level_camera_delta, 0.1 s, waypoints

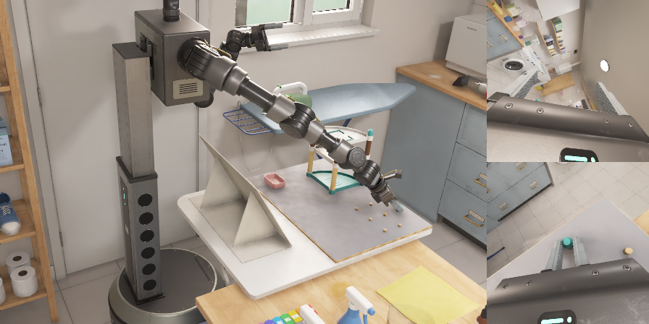R 618 1081 1655, 69 72 6, 9 0 -100, 20. L 189 612 2192, 95 -20 -22, -28 -84 -46, 110. Base. Camera 2010, 2 48 87, 100 -4 0

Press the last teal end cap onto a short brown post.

R500500500499500500480 L500500500500500500500 B500500500
